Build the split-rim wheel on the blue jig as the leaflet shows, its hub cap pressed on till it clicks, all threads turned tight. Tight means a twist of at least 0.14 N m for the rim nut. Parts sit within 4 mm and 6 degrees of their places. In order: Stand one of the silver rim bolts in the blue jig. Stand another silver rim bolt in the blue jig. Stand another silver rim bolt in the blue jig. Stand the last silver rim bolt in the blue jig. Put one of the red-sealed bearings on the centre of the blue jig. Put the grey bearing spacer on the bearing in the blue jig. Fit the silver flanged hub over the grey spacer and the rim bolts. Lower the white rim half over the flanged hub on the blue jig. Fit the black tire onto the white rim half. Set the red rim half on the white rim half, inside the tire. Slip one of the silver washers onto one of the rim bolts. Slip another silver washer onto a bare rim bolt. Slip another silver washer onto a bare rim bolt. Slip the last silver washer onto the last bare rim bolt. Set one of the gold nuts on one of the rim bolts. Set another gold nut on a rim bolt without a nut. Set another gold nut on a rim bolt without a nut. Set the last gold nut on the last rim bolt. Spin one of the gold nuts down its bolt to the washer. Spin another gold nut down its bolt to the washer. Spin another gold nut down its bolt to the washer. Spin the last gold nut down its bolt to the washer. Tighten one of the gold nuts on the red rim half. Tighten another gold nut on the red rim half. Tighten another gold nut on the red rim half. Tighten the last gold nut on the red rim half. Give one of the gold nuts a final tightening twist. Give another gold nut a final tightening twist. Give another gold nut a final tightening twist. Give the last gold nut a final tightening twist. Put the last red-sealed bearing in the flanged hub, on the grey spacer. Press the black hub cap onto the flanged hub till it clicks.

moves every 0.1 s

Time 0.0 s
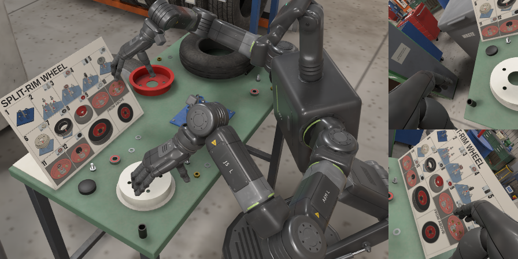C542 R450691523500600500401500486096t515488623i521606624m504606625r487607622l472604602e505678590 L479691411500600500599500514096t515512623i521394624m504394625r487393622l472396602e548679359

R501499500 L501499500
R502495500 L502495500
R503486501500500501500e503490499 L503487501500500501500e495501504
R503477501e505480499 L503477501e493498508
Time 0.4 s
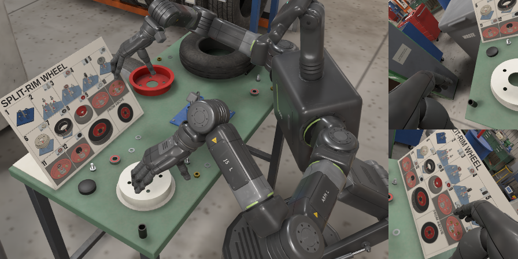C542 R451687523500600500401500486096t515488623i521606624m504606625r487607622l472604602e505677589 L479687411499600500599501514096t515512623i521394624m504394625r487393622l472396602e547679360

R503471500e506474497 L503471501e492493510
R502475500e505477496 L502475500e494490509
R500478500e505478497 L500479500e497489508
R499480500e505478498 L499480500e498488508
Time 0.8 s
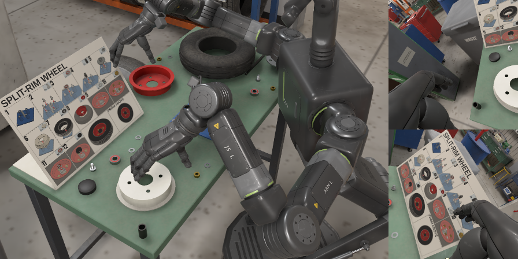C542 R451677523500600500401500486096t515488623i521606624m504606625r487607622l472604602e508667588 L480677411499600500599501514096t515512623i521394624m504394625r487393622l472396602e545675364

R499480500e506477498 L499480500e497488508
R500485500e505481499 L500485500e498492508
R500494500500500499500e504488500 L500493500500500499500e498499507
Le497503505
